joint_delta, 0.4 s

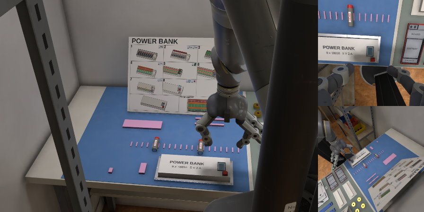R joints -37 24 -43 130 18 41 74, 460 -12 146, 0 0 -100, -38 -93 0, 70, tips 0 -48 174, 30 125 157, 0 45 177, -30 125 156. Torso joints 819. Base. Camera -308 340 860, 80 -17 -57, -24 -97 -5

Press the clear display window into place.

done
